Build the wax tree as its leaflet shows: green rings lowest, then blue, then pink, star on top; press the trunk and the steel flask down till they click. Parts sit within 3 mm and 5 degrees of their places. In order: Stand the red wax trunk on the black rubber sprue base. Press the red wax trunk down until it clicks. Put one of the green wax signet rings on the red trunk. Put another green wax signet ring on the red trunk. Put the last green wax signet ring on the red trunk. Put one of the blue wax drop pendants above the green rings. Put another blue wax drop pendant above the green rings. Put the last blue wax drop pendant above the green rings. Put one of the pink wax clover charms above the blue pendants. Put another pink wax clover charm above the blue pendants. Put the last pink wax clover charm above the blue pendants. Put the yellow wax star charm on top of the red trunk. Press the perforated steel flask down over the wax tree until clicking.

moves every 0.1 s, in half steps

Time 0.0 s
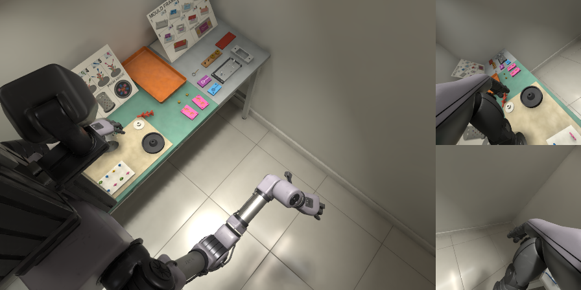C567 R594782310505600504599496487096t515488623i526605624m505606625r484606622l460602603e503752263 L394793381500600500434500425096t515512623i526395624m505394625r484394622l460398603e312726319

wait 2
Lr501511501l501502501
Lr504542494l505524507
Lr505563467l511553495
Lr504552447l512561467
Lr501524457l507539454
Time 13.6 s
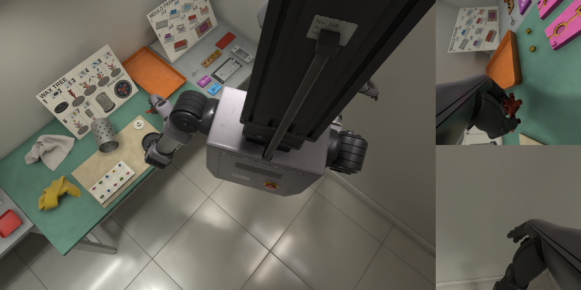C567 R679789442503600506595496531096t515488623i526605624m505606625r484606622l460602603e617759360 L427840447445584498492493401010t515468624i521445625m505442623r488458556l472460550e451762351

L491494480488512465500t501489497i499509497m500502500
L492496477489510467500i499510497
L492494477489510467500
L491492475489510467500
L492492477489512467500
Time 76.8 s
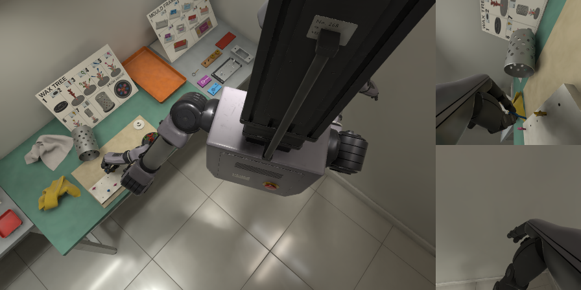C567 R678789442503600506595496531096t515488623i526605624m505606625r484606622l460602603e617759360 L380834361448566445584529454000t514462624i521448626m505456566r488459560l473462554e438748324

L551464568480514488500
L560470577480518484500
L564478581479520482500
L565486586479522482500
L561490592479522482500
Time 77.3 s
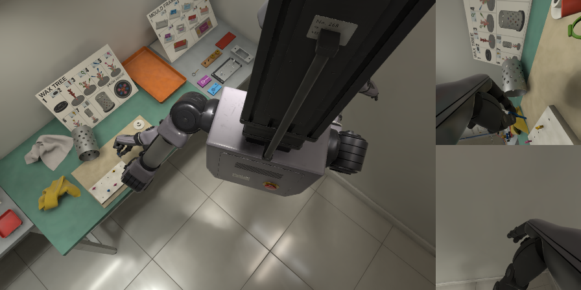C567 R678789442503600506595496531096t515488623i526605624m505606625r484606622l460602603e617759360 L395827381448562442578507438000t514462624i521448626m505456566r488459560l473461554e438750328

L557494592479520482500
L553496594481518481500
L553496594479516482500
L556500586479518482500
L561504574480518484500
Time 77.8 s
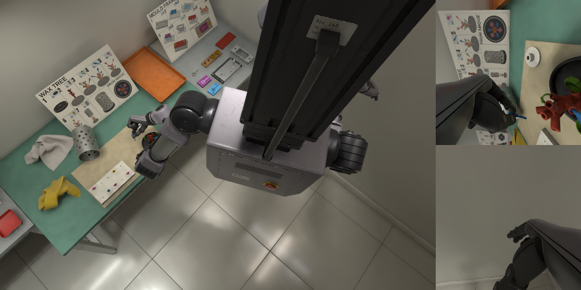C567 R678789442503600506595496531096t515488623i526605624m505606625r484606622l460602603e617759360 L410826405448559439566482427000t514462624i521448626m505456566r488459560l473462554e447759342

L562510555482516487500
L561514542482514487500
L553516526484512488500
L539514513488510491500
L522508504
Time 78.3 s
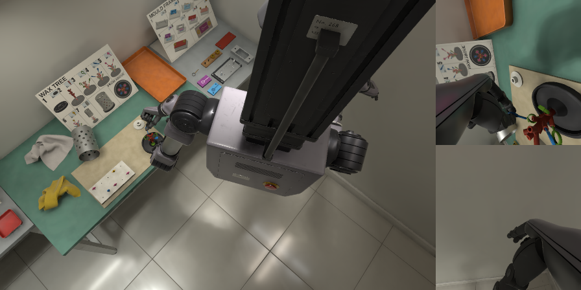C567 R679789442503600506595496531096t515488623i526605624m505606625r484606622l460602603e617759360 L424829415446556437554465423000t514462624i521448626m505456566r488459560l473461554e458765351

L509504500497502499500
L500500500
hold
hold
L499502498503498501500
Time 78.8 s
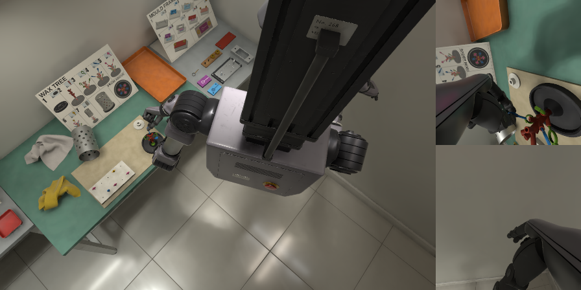C567 R678789442503600506595496531096t515488623i526605624m505606625r484606622l460602603e617759360 L425829415446555437553464423000t514462624i521448626m505456566r488459560l473461554e459765351

L499504498t503494498i500507497r500499499l500499499
L502506495503498501500
L503506494
L502508492
L502508492
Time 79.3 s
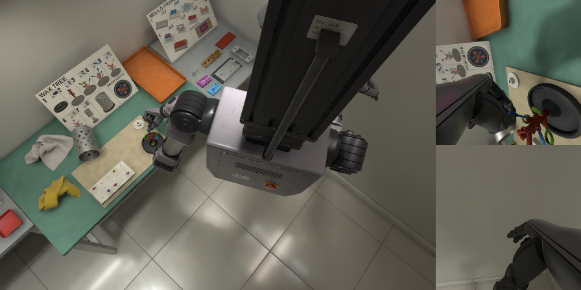C567 R678789442503600506595496531096t515488623i526605624m505606625r484606622l460602603e617759360 L425831414446556437554465423000t515462624i521448626m505456566r488458559l472461553e460765350

L502508492
L503508489
L503508489
L502506492
hold
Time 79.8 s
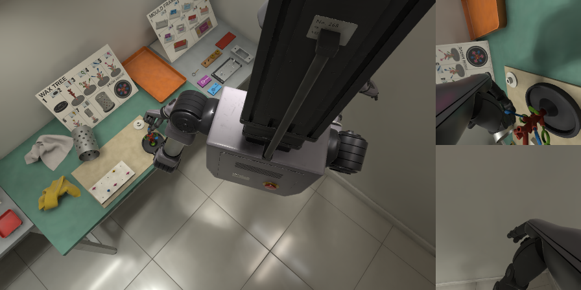C567 R678789442503600506595496531096t515488623i526605624m505606625r484606622l460602603e617759360 L425832412446556437554466423000t514461624i521448626m505456566r488458559l472461553e460765349

hold
hold
hold
hold
hold
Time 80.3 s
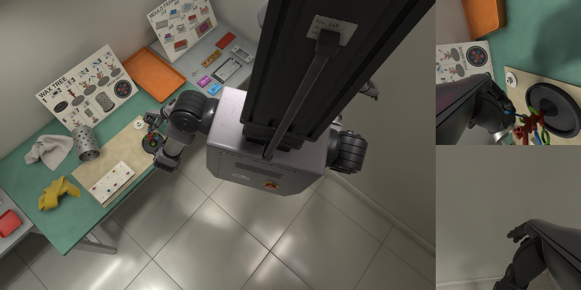C567 R678789442503600506595496531096t515488623i526605624m505606625r484606622l460602603e617759360 L425832412446556437554466423000t514461624i521448626m505456566r488458559l472461553e460765349

hold
hold
hold
L499500498
L499496503
L498492505
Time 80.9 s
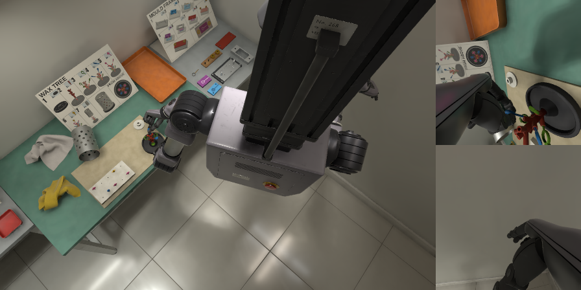C567 R678789442503600506595496531096t515488623i526605624m505606625r484606622l460602603e617759360 L425831412446556437554465423000t514461624i521448626m505456566r488458559l472461553e460765349

L497490511
L495490512
L496492509
hold
L499498503
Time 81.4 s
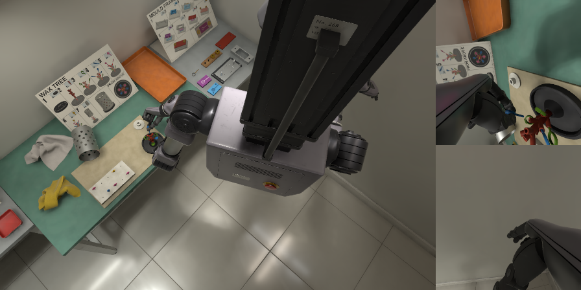C567 R679789442503600506595496531096t515488623i526605624m505606625r484606622l460602603e617759360 L425829415446556437554465423000t515461624i521448626m505456566r488458559l472461553e459765351

hold
hold
L499504494496498493500
L499506489495496487500
L498504492497496490500
hold
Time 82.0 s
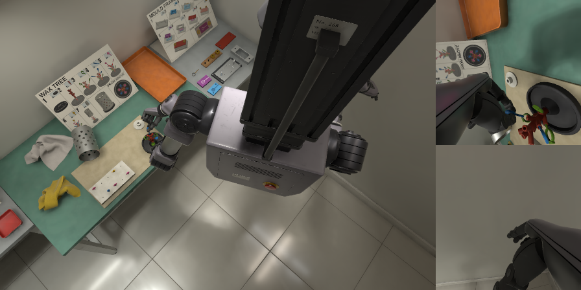C567 R678789442503600506595496531096t515488623i526605624m505606625r484606622l460602603e617759360 L424830413451558435553460425000t515461624i521448626m505456566r488458559l472461553e457764351

hold
L500500500
hold
L499502498498498501500
L500504496498496501500
L502504495
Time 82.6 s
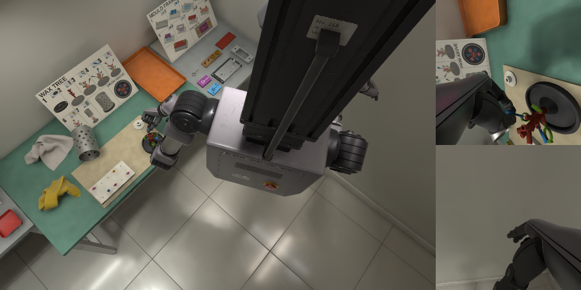C567 R679789442503600506595496531096t515488623i526605624m505606625r484606622l460602603e617759360 L425831413452557433555460427000t515461624i521448626m505456566r488458559l472461553e457765351

L502506495
L502508492
L502508492
L502506492
L502506495
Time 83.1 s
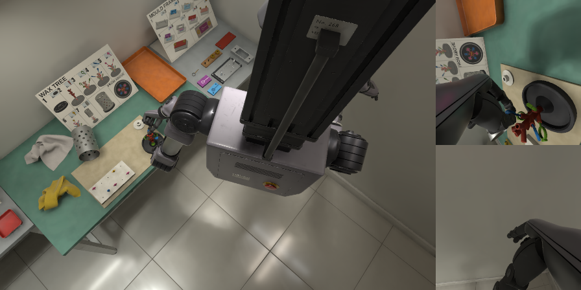C567 R679789442503600506595496531096t515488623i526605624m505606625r484606622l460602603e617759360 L425832411452557433555460427000t515461624i521448626m505456566r488458559l472461553e458765350

L502504495
L502504495
hold
hold
hold
L500502500494500497500
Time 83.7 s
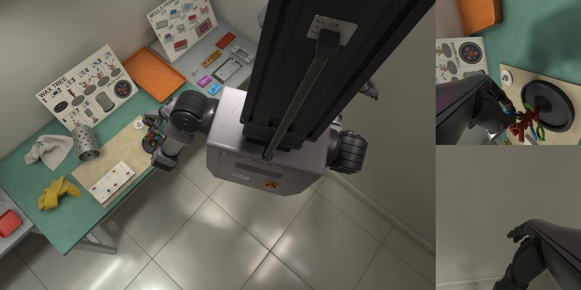C567 R678789442503600506595496531096t515488623i526605624m505606625r484606622l460602603e617759360 L425833410452557433555460427000t515461624i521448626m505456566r488458559l472461553e458765349

L499502503488500495500t501496499i499506498
Lt501499500i500502500
Lt500501500i500499500
hold
Lt500501500i500499499
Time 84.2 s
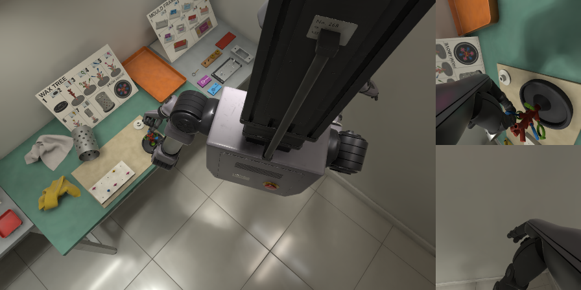C567 R678789442503600506595496531096t515488623i526605624m505606625r484606622l460602603e617759360 L425833410453555430554455429000t514463624i521448626m505456566r488458559l472461553e458765352

Li500497500
Lt501502500i501493500
Lt501502499i501492499
Lt501502499
Li500497500
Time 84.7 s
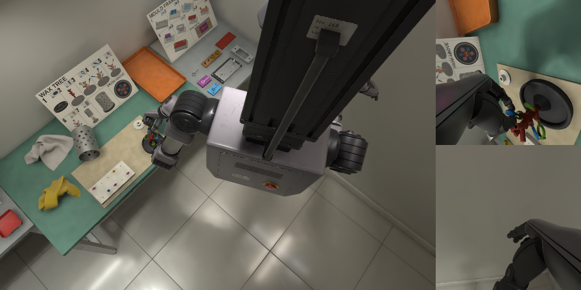C567 R678789442503600506595496531096t515488623i526605624m505606625r484606622l460602603e617759360 L425833410453555430554455429001t515465623i521442625m505456566r488458559l472461553e458765352

L500500500t500503501i500500501
L498494508
L493486517
L490480524501500502500t500500501m500500502r500501502l500501502
L489480522505498504500t500501500i500498500m500500505r500501504l500501504
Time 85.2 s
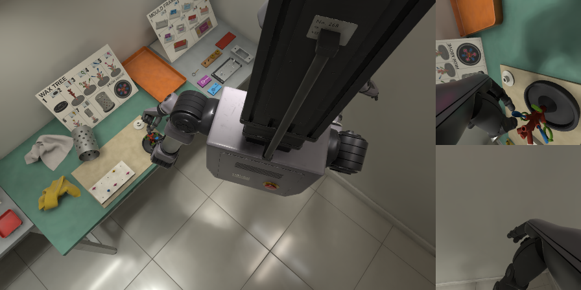C567 R678789442503600506595496531096t515488623i526605624m505606625r484606622l460602603e617759360 L424831413453555430554455429004t515468625i521442626m505456567r488458559l473461554e457765354

L484482509510494510500i500497500m500500506r500501505
L475480491515492515500m500500505r500501505l500501504
L460480469518490516500
L450484450518488516500m500500502
L443492433518488517500r500500501
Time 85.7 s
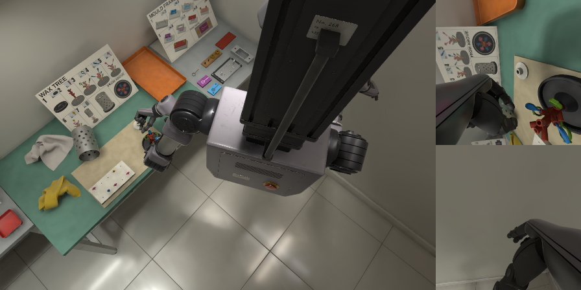C567 R679789442503600506595496531096t515488623i526605624m505606625r484606622l460602603e617759360 L416826409452558434564472429006t515468624i522439626m505457574r489460565l473462559e450762348

L445502420518488517500
L446510409518488517500
L448514405518488517500
L453516405519488515500
L456518403519488515500
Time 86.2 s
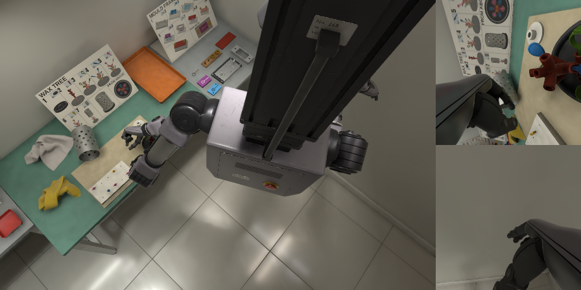C567 R679789442503600506595496531096t515488623i526605624m505606625r484606622l460602603e617759360 L402828387450562439574494433006t515468624i522439626m505457574r489460566l473462559e441753330

L456518403517488514500
L457518400517488514500
L456516403518488513500
L459516404518488513500
L459516404519488515500
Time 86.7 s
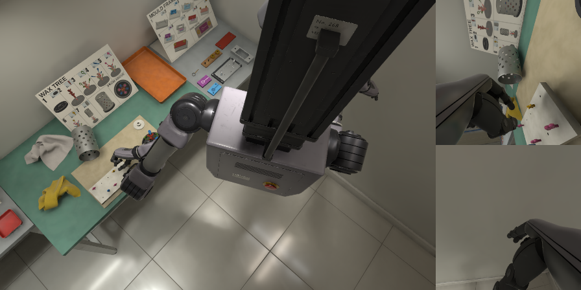C567 R679789442503600506595496531096t515488623i526605624m505606625r484606622l460602603e617759360 L392832364449565443580511441006t515468624i522439626m505457574r489460566l473462559e439745318

L460514406519488515500
L463512415518488513500
L469512426517488511500
L477512442516490509500
L485510460514492508500
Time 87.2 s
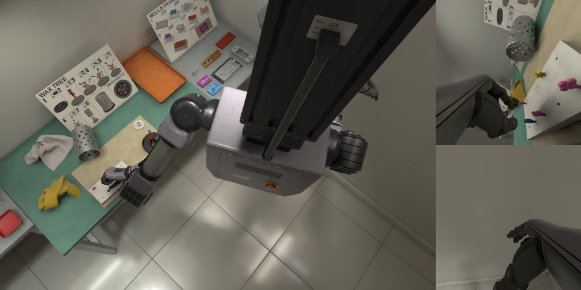C567 R679789442503600506595496531096t515488623i526605624m505606625r484606622l460602603e617759360 L383837341447568449583531454006t515468624i522439626m505457574r489460566l473462559e440742312

L491504480509496504500
L496502493504498503500
hold
L501500502
hold
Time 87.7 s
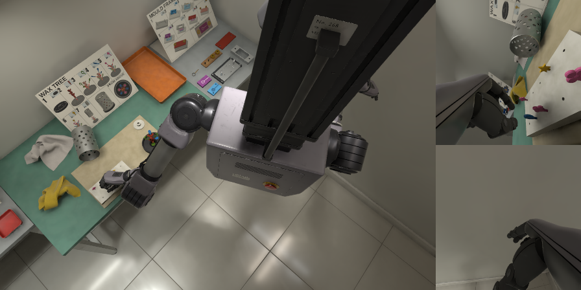C567 R679789442503600506595496531096t515488623i526605624m505606625r484606622l460602603e617759360 L381837338446568451584535457006t515468624i522439626m505457574r489460566l473462559e441743311

hold
L501508502
L501516502
L501526502
L500528500
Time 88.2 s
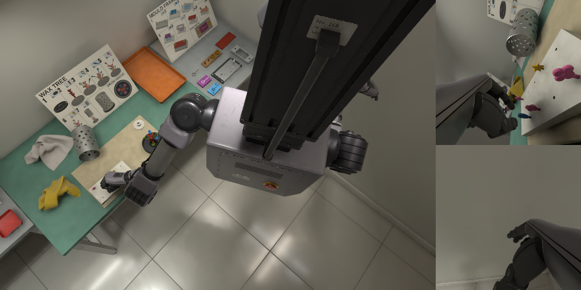C567 R679789442503600506595496531096t515488623i526605624m505606625r484606622l460602603e617759360 L382840339446568450584535457006t515468624i522439626m505457574r489460566l473462559e443745313

L500526500
L500520500
L501514502
L500508500
L500504500
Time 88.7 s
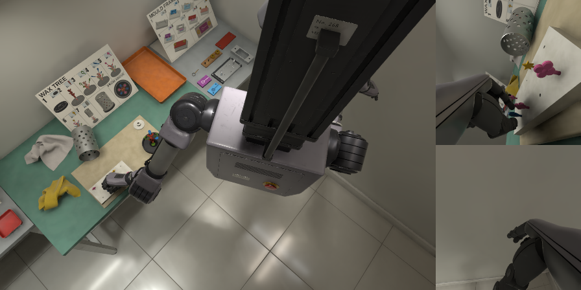C567 R679789442503600506595496531096t515488623i526605624m505606625r484606622l460602603e617759360 L381845339446568450583535457006t515468624i522439626m505457574r489460566l473462559e445749317

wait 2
Lt500497500i499505499
Lt500495500i499506499
Li499506500
Lt500495500i499504500
Lt500496500i499505500
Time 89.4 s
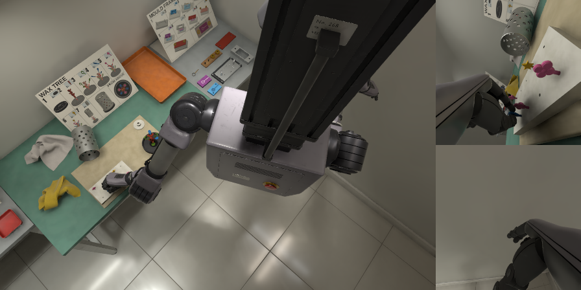C567 R679789442503600506595496531096t515488623i526605624m505606625r484606622l460602603e617759360 L382845339446568451584535457000t515463624i521445626m505457574r489460566l473462559e445749317

Lt500496500i499505500
L500498500t501498499i500503499
L500492500t501495498i499506497m500500498r500500498l500500499
L500486500t501494498m500500497r500500497l500500497
L500482500499500498500t501493498i499506498m500500497
